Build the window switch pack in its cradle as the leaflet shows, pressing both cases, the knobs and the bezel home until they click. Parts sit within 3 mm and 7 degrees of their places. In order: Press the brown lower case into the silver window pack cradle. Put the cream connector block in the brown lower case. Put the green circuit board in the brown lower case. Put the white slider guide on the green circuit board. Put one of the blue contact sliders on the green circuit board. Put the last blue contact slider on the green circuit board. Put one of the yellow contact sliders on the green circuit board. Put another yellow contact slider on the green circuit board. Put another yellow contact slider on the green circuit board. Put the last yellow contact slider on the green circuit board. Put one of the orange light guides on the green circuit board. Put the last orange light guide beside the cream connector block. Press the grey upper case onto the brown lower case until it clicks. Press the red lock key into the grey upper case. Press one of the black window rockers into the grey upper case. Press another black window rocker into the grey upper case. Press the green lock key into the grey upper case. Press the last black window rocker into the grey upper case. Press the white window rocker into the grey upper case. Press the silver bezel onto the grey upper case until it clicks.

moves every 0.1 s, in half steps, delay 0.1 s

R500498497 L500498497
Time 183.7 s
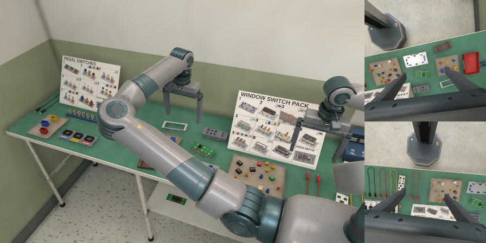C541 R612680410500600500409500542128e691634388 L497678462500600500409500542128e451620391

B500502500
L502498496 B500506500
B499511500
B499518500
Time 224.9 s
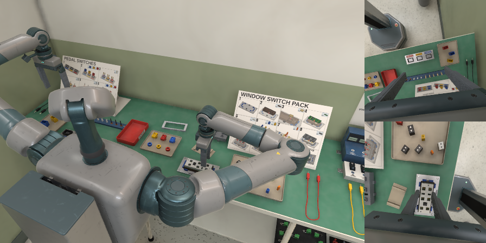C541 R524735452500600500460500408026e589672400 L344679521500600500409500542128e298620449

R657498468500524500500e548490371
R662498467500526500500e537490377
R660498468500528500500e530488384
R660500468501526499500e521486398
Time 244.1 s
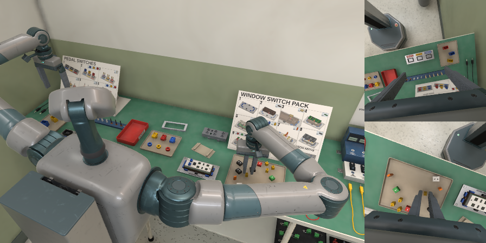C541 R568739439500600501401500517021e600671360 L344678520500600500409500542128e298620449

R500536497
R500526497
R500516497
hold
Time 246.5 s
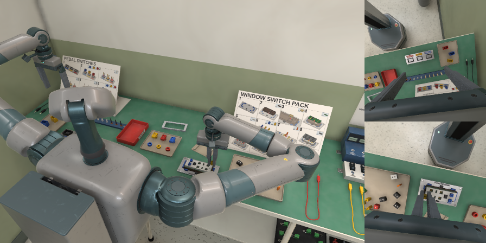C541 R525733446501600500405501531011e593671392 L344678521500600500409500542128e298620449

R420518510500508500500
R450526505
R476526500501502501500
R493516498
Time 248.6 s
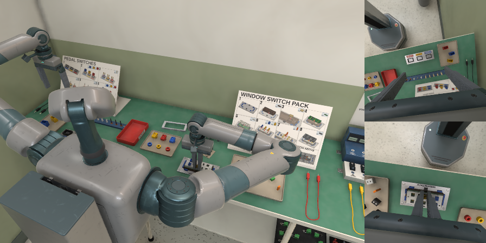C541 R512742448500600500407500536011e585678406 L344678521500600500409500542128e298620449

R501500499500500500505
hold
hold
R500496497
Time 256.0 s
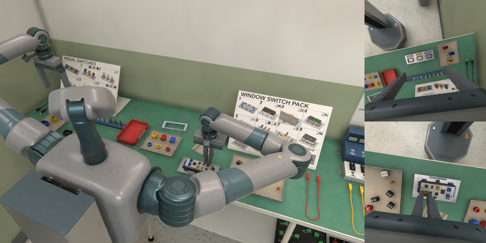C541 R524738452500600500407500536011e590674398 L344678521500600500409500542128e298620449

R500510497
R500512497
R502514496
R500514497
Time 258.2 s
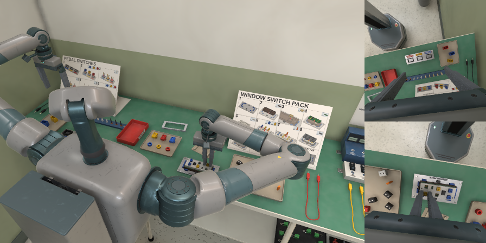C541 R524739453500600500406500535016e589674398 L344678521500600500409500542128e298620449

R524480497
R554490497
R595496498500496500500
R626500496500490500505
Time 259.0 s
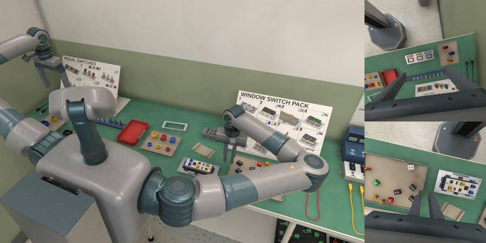C541 R551735452500600500404500528021e597670380 L344678520500600500409500542128e298620449

R663500495501480499500
R660500495501480499500
R653504496500482497500
R640508497500486497500
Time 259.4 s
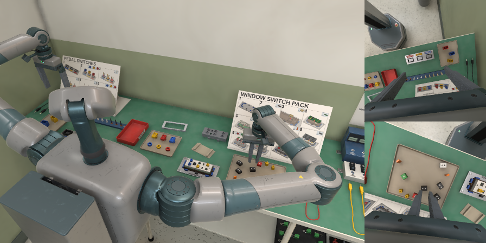C541 R579735452499600500401499516021e599668369 L344678520500600500409500542128e298620449

R605516497500490497500
R568522498
R531518499
R511510501
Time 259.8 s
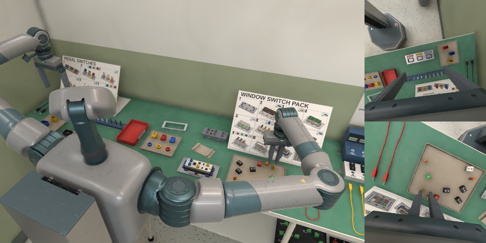C541 R600738451499600500400499509021e600669366 L344678521500600500409500542128e298620449

hold
hold
hold
hold
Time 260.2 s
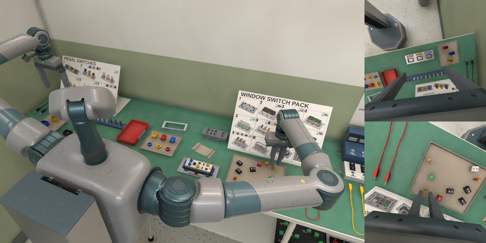C541 R601739452500600500400500509021e600670366 L344678521500600500409500542128e298620449

hold
R499498499
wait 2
R497510500500498500500
R497524500501496501500
R497534500
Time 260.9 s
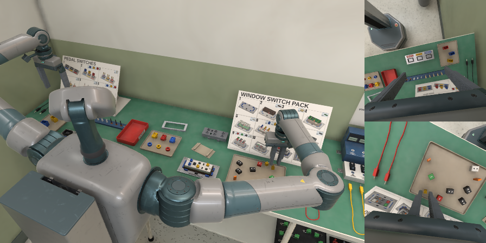C541 R601739452500600500400500509021e600670366 L344678520500600500409500542128e298620449

R500534500e498510504
R499526499e498506507
R500516497e500500506
R499508499e500500506
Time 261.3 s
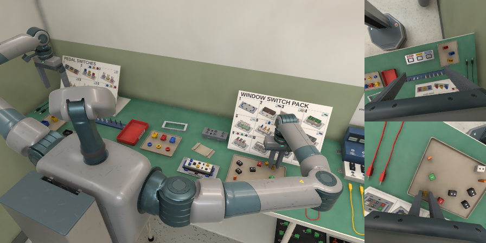C541 R601746452500600500400500508021e599672367 L344678521500600500409500542128e298620449

Re500500506
hold
R500498497500500500486
hold
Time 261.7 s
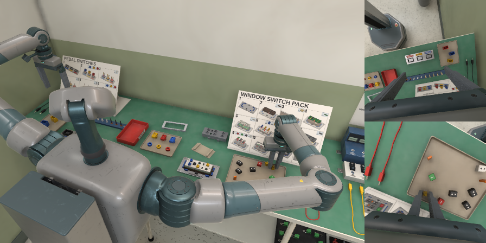C541 R601746452500600500400500508021e600671367 L344678521500600500409500542128e298620449

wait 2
R499494499500500500495
R499472499
R496446498
R476430497
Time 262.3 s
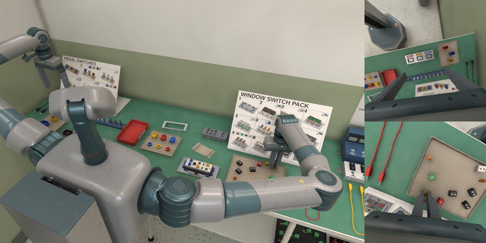C541 R601745452500600500400500508011e600671367 L344678521500600500409500542128e298620449

R449432495500504500500
R413450493500508500500
R386468490500512500500
R369484489499514501500
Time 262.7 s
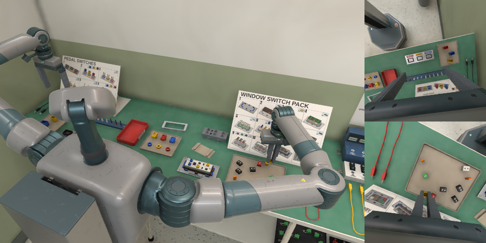C541 R593734452500600501400500510011e600668366 L344678520500600500409500542128e298620449

R362492487499514501500
R360498489499516501500e494502538
R360500489500518503500e489502550
R360500489500518503500e487500557
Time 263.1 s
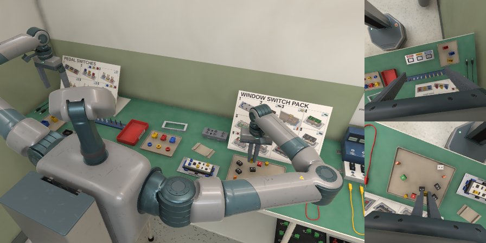C541 R570732450501600501402501518011e599668370 L344678521500600500409500542128e298620449

R359500487500518503500e482508567
R359500487500516503500e476512578
R360500489500516503500e473512584
R366504489499514501500
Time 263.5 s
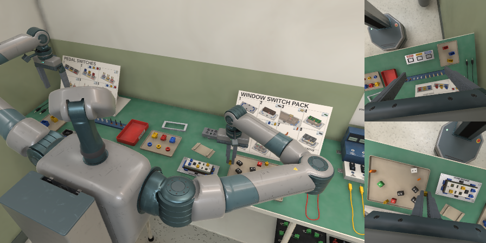C541 R546732449501600501404501529011e597669380 L344678521500600500409500542128e298620449

R377512490499512501500
R408522491
R446532495
R478526496
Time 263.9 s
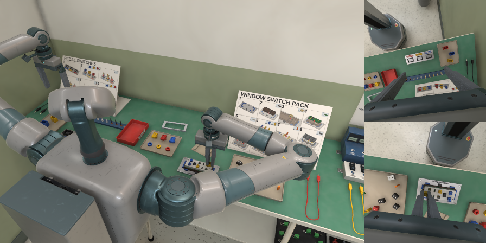C541 R524734447501600500407501536011e591671395 L344678521500600500409500542128e298620449

hold
hold
hold
hold
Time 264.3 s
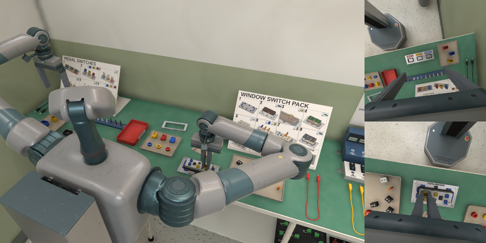C541 R522738447500600500407500536011e590674397 L344678521500600500409500542128e298620449

hold
hold
R503498497
R504498496
hold
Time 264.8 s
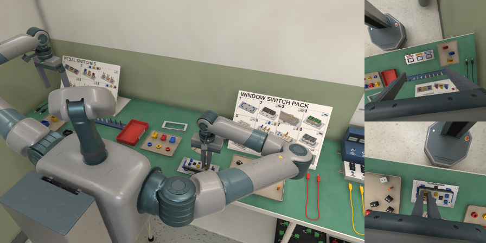C541 R522738447500600500407500536011e590674397 L344678521500600500409500542128e298620449

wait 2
R501500499
R501502499
R501508499
R501512499
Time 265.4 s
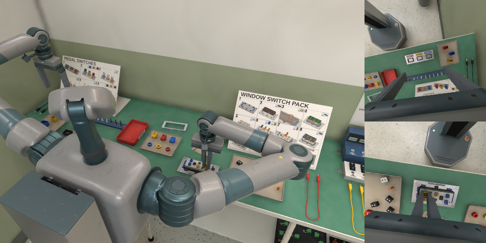C541 R522738447500600500407500536011e590674397 L344678521500600500409500542128e298620449

R501514499
R500512497
R500512497
R500512497
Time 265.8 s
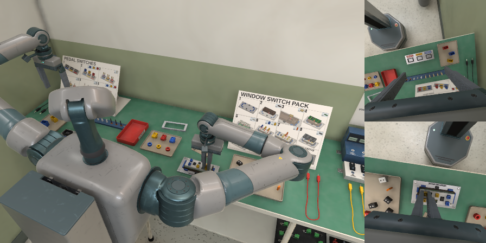C541 R522740447500600500407500536011e590675396 L344678521500600500409500542128e298620449

hold
R500504497
hold
hold
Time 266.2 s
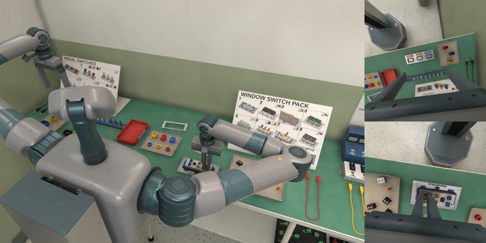C541 R522742447500600500407500536011e590676396 L344678521500600500409500542128e298620449

R501500499501502501500
R501500499501502501510
R501500499501500501505
R500496497
R500478497
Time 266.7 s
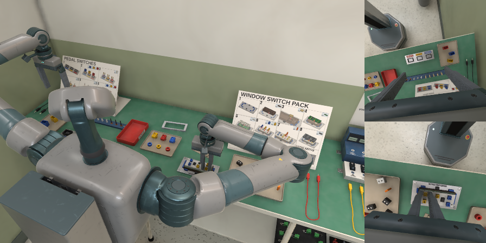C541 R522742447500600500407500536017e590676396 L344678521500600500409500542128e298620449

R500460497
R501456499
R506466497
R525480501499502499500
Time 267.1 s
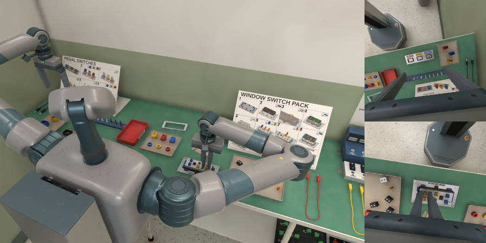C541 R522737447500600501407499536016e591674396 L344678521500600500409500542128e298620449

R551492505500506500500
R590498513500518500500
R622500516500532500505e529488428
R646500519500546500500e530486419
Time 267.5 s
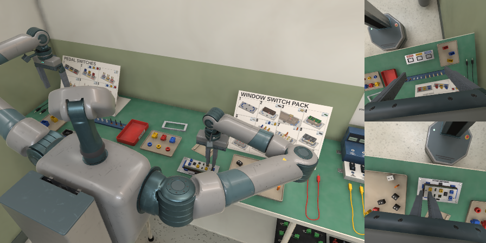C541 R529735448500600500408500539016e593672391 L344678521500600500409500542128e298620449

R656500521501556499500
R659500523501562499500
R659500523501564499500
R660500522501564499500
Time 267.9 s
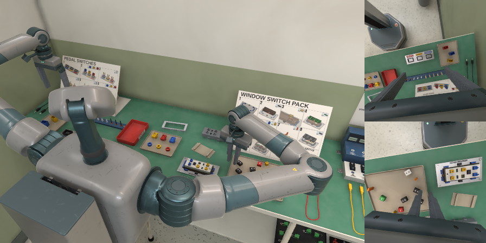C541 R555735452500600500424499566021e597670378 L344678520500600500409500542128e298620449

R657500522500562497500
R652504522500556497500
R636508520500546497500e500496503
R603516515501532499500
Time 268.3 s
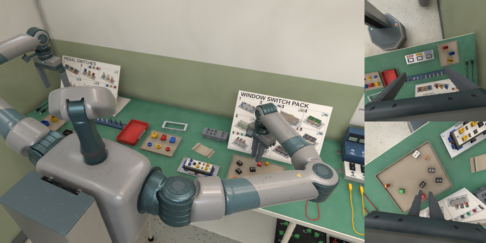C541 R579735456499600500450500587021e599670373 L344678521500600500409500542128e298620449

R566522510503518497500
R531518504
R511510501500502497500
hold
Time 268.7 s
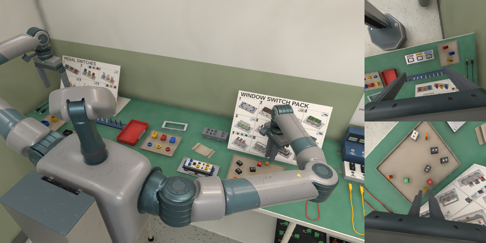C541 R597739459499600500467499594021e599670373 L344678521500600500409500542128e298620449

hold
hold
hold
R499498499
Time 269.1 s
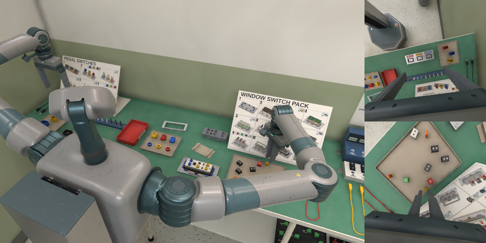C541 R597739459500600500467500594021e598670373 L344678521500600500409500542128e298620449

R497498500
hold
hold
R499498499
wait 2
R499510496500508500500
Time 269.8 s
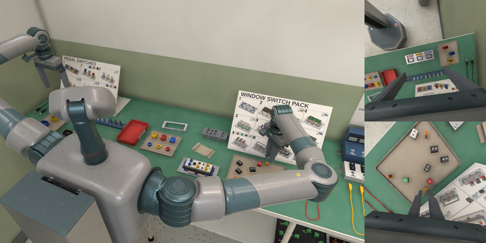C541 R597739459500600500467500594021e598670373 L344678521500600500409500542128e298620449

R499524496501514501500
R499534496
R500534497501508499500
R500526497
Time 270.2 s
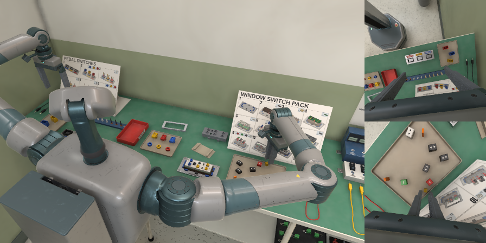C541 R597743459500600500473500596021e598672373 L344678521500600500409500542128e298620449

R500518497
R500506497500500500500
R500502497
hold
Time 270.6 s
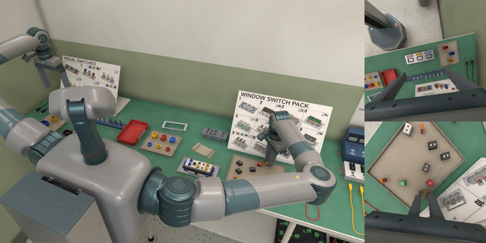C541 R597746458500600500474500597021e598673373 L344678521500600500409500542128e298620449

R499498499500500500486
R499498499
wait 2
R500494497
R500474497500500500496
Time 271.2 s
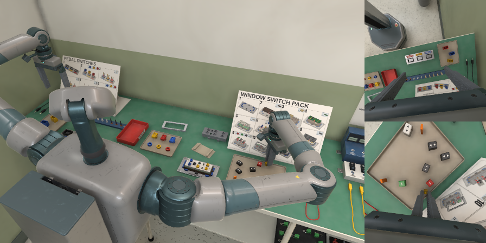C541 R597746458500600500474500597011e598673373 L344678521500600500409500542128e298620449

R496450498501498501500
R477434499500494500500
R450434499500488500500
R418450496500478500500e499478511
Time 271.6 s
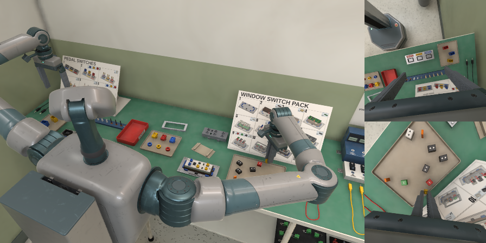C541 R596741458500600501473499596011e598671373 L344678521500600500409500542128e298620449

R395466498500470500500
R381482497499462501500
R377490498499458501500
R378496497500456503500
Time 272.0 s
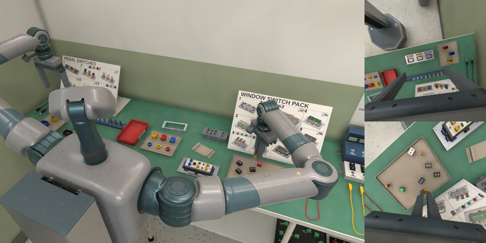C541 R580733458501600501458500591011e598668375 L344678520500600500409500542128e298620449

R381498497500456503500
R384498497500456503500e486504547
R385498499499454501500e483500556
R384498497499454501500
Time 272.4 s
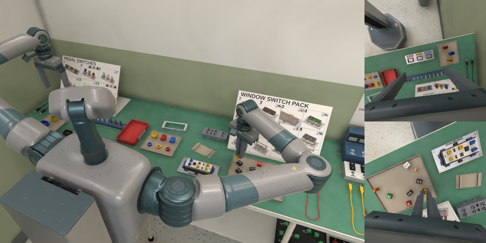C541 R559732458500600501435500576011e596669381 L344678521500600500409500542128e298620449

R381500497499454501500
R377500495499456501500
R374502495501458501500
R376504497501460501500
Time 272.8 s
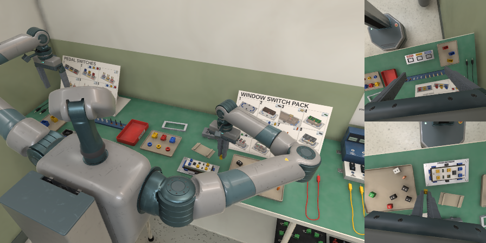C541 R541732458500600500419500559011e592670393 L344678521500600500409500542128e298620449

R384512497501466501500
R414522497499478501500e464512562
R449530497e477514537
R479524498e489512515
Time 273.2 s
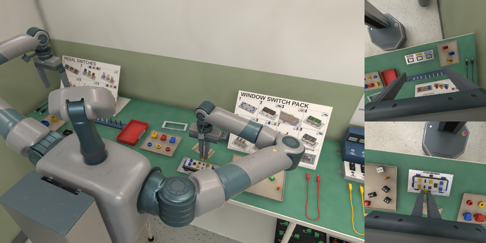C541 R518735458500600500407500537011e585672406 L344678521500600500409500542128e298620449

hold
hold
hold
hold
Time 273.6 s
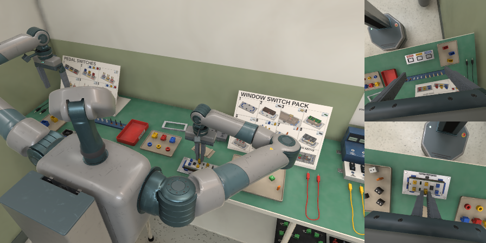C541 R515738458500600500407500536011e584674408 L344678521500600500409500542128e298620449

hold
hold
hold
R503498497
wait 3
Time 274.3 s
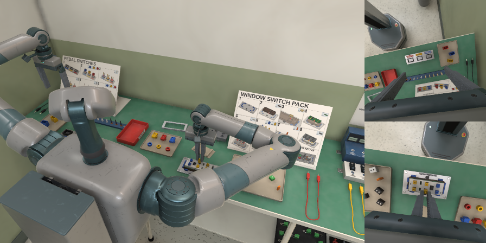C541 R515738458500600500407500536011e584674408 L344678521500600500409500542128e298620449

hold
R501500499
R501506499501500499500
R500510497
R500514497
R500514497
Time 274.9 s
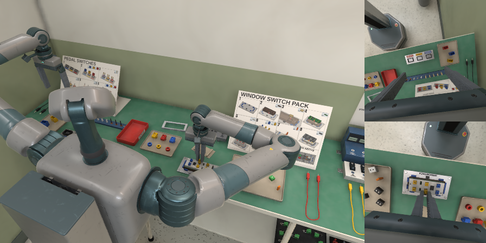C541 R516739458500600500407500536011e584674408 L344678521500600500409500542128e298620449

R502514496
R502512496
R501508499
hold
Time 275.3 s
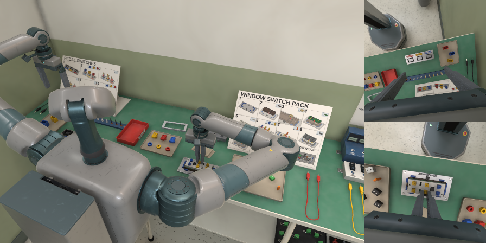C541 R515741458500600501407500536011e584676408 L344678521500600500409500542128e298620449

R501500499
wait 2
R501500499500500500510
R501500499500500500505
hold
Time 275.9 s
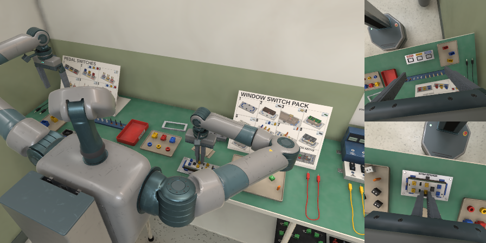C541 R515742458500600500407500536011e584676408 L344678521500600500409500542128e298620449

R500498497
R500486497
R500468497
R500456497
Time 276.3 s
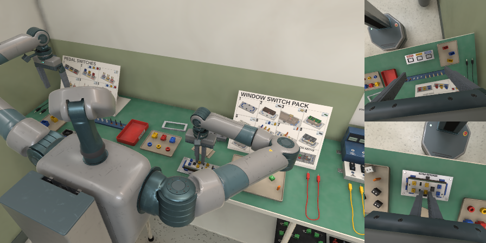C541 R516742458500600500407500536016e584676408 L344678521500600500409500542128e298620449

R500460497
R513474491500502500500
R531486480500504500500
R561494463501520501500
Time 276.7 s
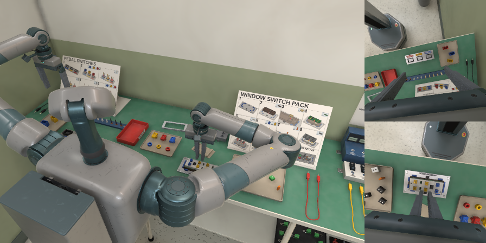C541 R516736458500600500407500536016e584672408 L344678521500600500409500542128e298620449

R590498448501548501500
R614502435500578500500
R622502430500598500500
R622504430500602500500e545490365
